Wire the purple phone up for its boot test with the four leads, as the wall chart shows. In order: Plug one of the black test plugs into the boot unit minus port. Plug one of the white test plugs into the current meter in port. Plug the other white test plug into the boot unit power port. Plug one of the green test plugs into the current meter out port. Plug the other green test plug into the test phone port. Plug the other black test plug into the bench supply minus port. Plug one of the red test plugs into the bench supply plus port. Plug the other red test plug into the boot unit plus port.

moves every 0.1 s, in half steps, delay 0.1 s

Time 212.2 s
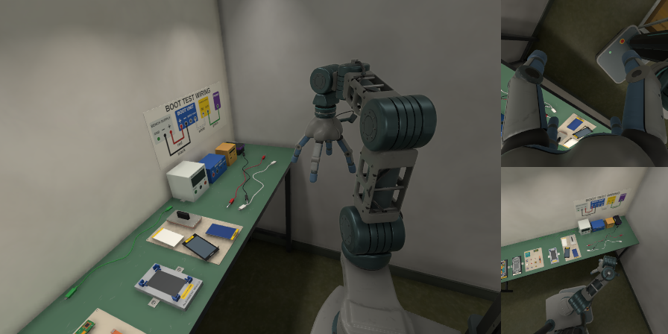C530 R550603422500600500450500413161t500407658i593500658m500593658r407500658e562547354

hold
R498500497501506502500
R494500494501516502500
R485500488505534504500e513500487
R475500483507552507500e518502477
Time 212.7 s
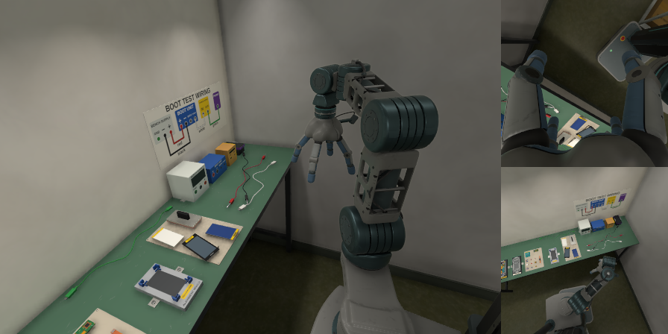C530 R549603421499600501444500417161t500407658i593500658m500593658r407500658e562547353

R470500474508568512500e515502464
R462502470507578515500e510502456
R457502470504584517500
R456502469502584518500
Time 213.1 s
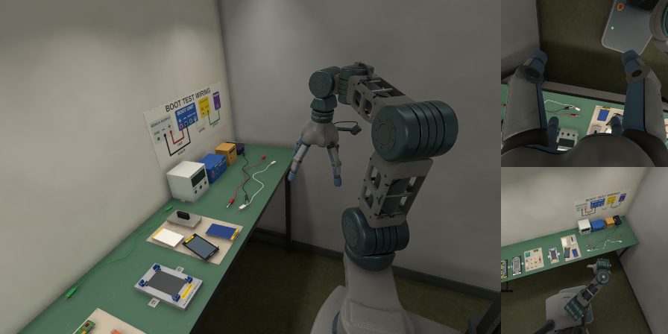C530 R541603416492599509407496462161t500407658i593500658m500593658r407500658e565548344

R456504469500584519500
R452504469498584520500
R452502469495584522500
R452502469493582523500
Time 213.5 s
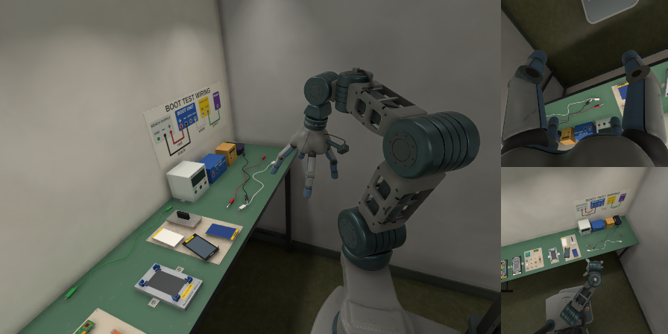C530 R532603410487598515402485515161t500407658i593500658m500593658r407500658e566550337

R452500469492582524500
R450500470489582524500
R451500472489582524500
R451500472486580523500
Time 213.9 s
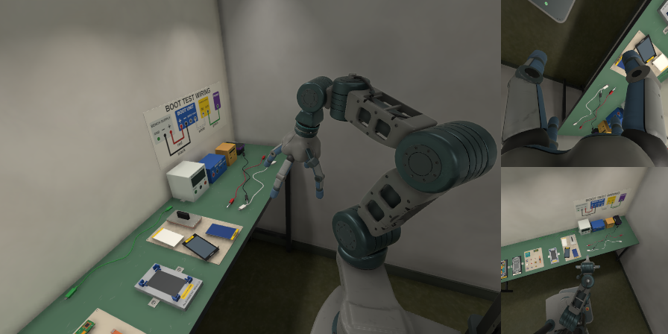C530 R522603404481596519432473568161t500407658i593500658m500593658r407500658e569553332

R451498472484580524500
R454498472483580525500
R454500472483580525500
R453498471480580525500
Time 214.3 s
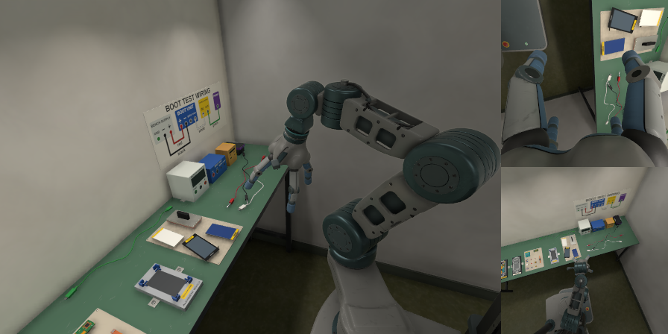C530 R512603398476595521486475596161t500407658i593500658m500593658r407500658e572556330

R456498471480580525500
R458498472477580524500
R458498472477580524500
R461500473476580522500
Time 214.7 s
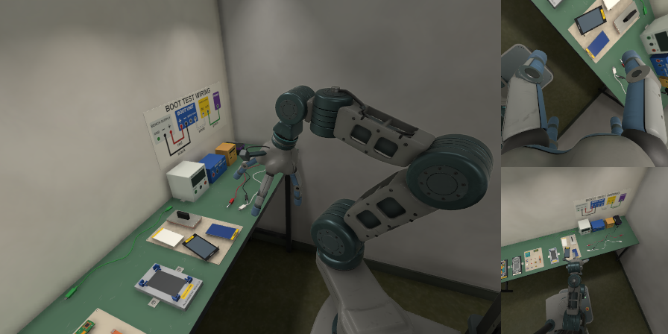C530 R503602392472594522545492589161t500407658i593500658m500593658r407500658e573559331

R462500470476578522500
R465500468475578523500
R469502470475574521500
R474502474477564517500
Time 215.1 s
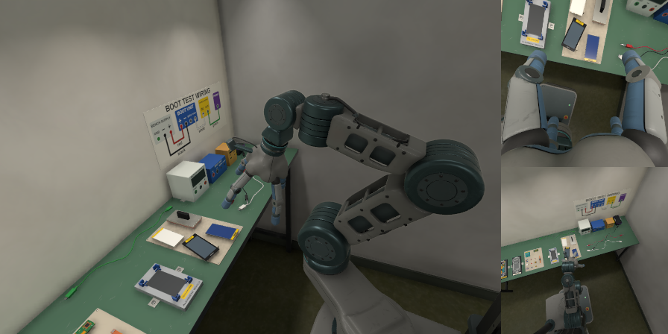C530 R495602386470593522585516550161t500407658i593500658m500593658r407500658e572562333

R480500480484546512500
R491500489492526505500
R497500495497510502500
hold
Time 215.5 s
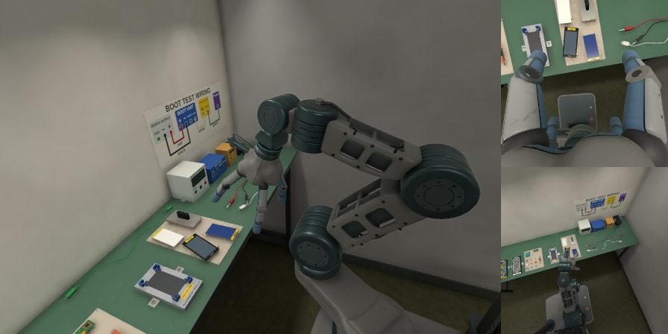C530 R491603382469593522594526521161t500407658i593500658m500593658r407500658e570564332

R501500502500500500500
hold
hold
R500500500
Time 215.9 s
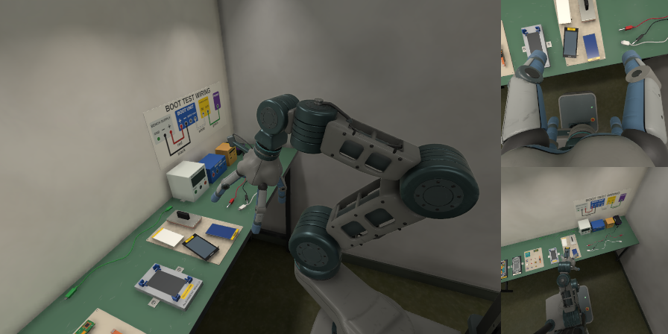C530 R492603382469593522594526521161t500407658i593500658m500593658r407500658e570564332

B500500496
B501500489
B502500481
B503500474
B504500467
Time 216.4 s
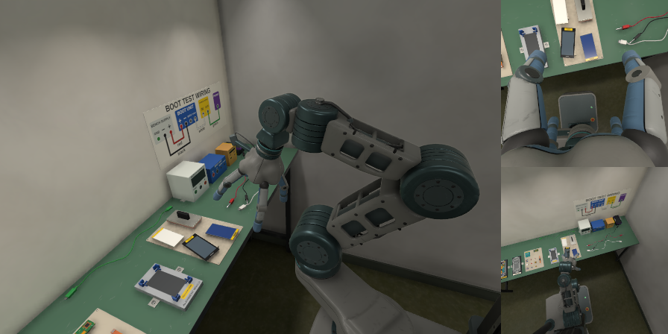C530 R494603385470593523595526517161t500407658i593500658m500593658r407500658e570564332

B505500460
R501500502 B506500454
B506500449
B506500443
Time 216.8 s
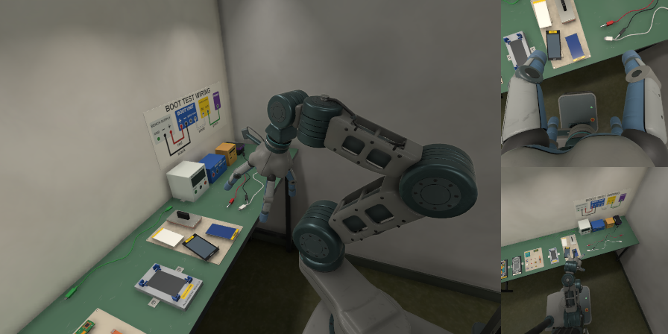C530 R501603393473593526596526507161t500407658i593500658m500593658r407500658e571564333

B507500438
B508500433
B509499429
B509499425
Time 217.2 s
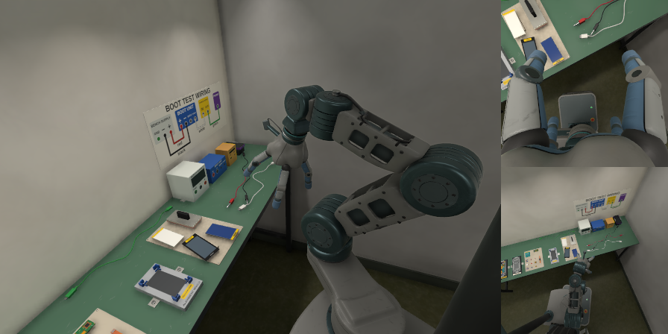C530 R517603407479593531596526487161t500407658i593500658m500593658r407500658e573564333

B509499422
B509499420
R503500501 B509499418
B510499417
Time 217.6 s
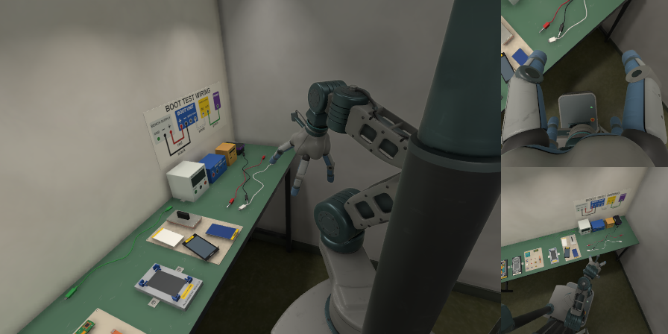C530 R538603418487593535590526464161t500407658i593500658m500593658r407500658e576564333

B510499416
B510499416
B510499416
R500500500500502500500 B510499417
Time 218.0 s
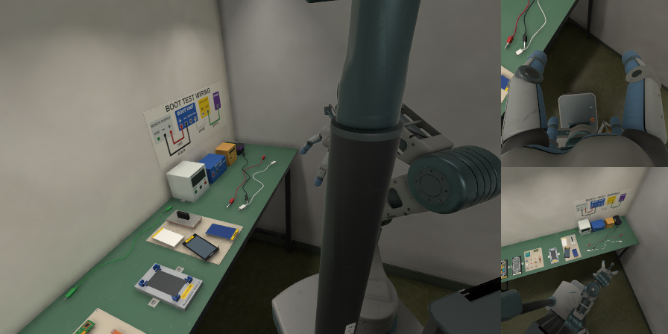C530 R560603423495593537580526445161t500407658i593500658m500593658r407500658e577564332

B509499419
R499500498500500500500 B509499423
B509499426
R500500500 B508499429
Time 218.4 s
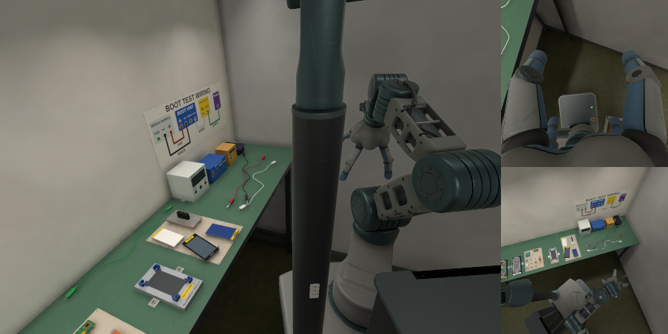C530 R584603423504593537563526427161t500407658i593500658m500593658r407500658e578564331

B507499433
B507499438
B507499444
B506499449
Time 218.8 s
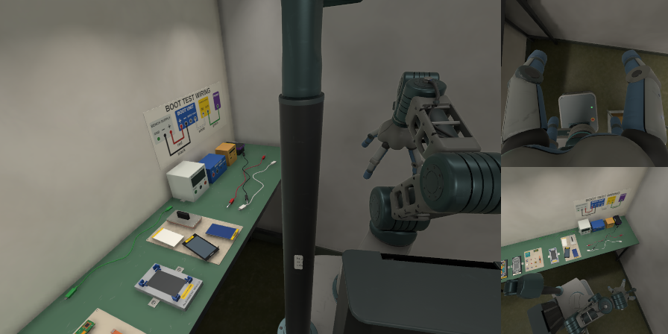C530 R604603418512593536547526416161t500407658i593500658m500593658r407500658e580564329

B505499455
R500500500 B504499461
B504499468
R498500501 B503499475
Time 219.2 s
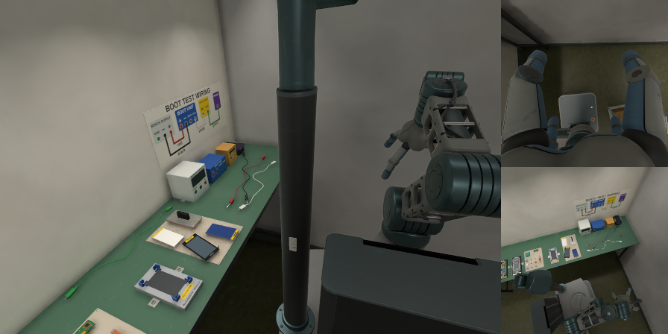C530 R618603413517593533534526410161t500407658i593500658m500593658r407500658e580564328

B502499481
B501499488
R500500500 B501499495
B506499500
